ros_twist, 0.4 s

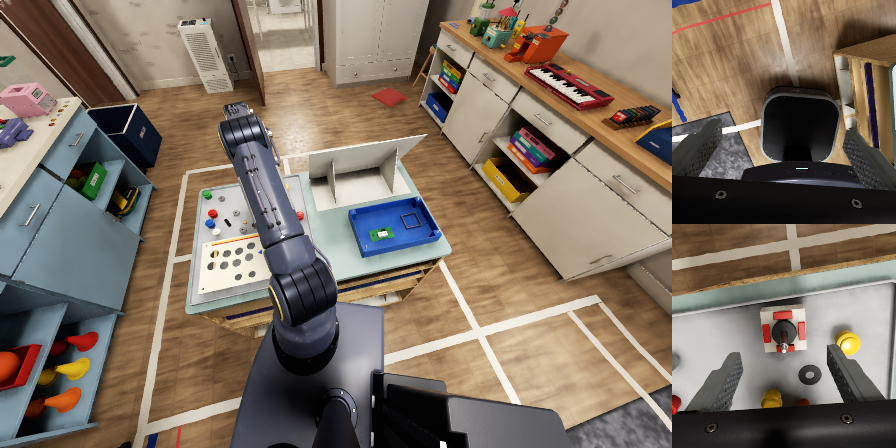R 373 -718 121, 0 0 -100, -96 -28 0, 76. L 425 131 376, 0 0 -100, 0 -100 0, 110. Base. Head -83 57. Camera -19 -72 755, 6 -55 -83, -99 -12 0

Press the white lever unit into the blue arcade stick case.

right_twist: {linear: {x: -0.001, y: 0.003, z: -0.115}, angular: {x: 0.00, y: 0.00, z: 0.00}}
right_gripper: {position: 0.076}
left_twist: {linear: {x: 0.000, y: 0.000, z: 0.000}, angular: {x: 0.00, y: 0.00, z: 0.00}}
left_gripper: {position: 0.110}
cmd_vel: {linear: {x: 0.000, y: 0.000}, angular: {z: 0.000}}
head: {pan: 0.00, tilt: 0.00}
